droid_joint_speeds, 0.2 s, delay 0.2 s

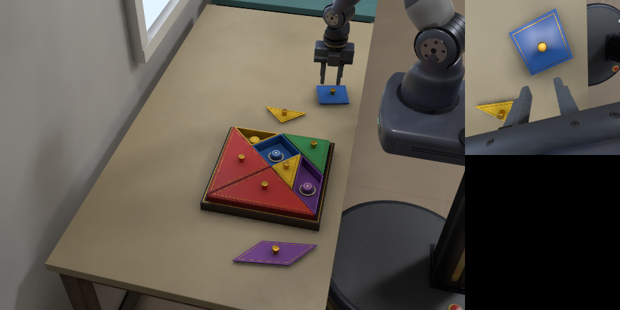R joints 22 37 122 0 21 61, 330 -108 97, 0 0 -100, -99 -12 0, 36. Torso joints 582. Base. Camera 232 1281 1075, 21 -70 -68, -96 -27 -2

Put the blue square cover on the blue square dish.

[0.16, 0.30, -0.10, -0.01, -0.21, -0.16, 0.67, 0.001, 0.000, 0.000, 0.00]
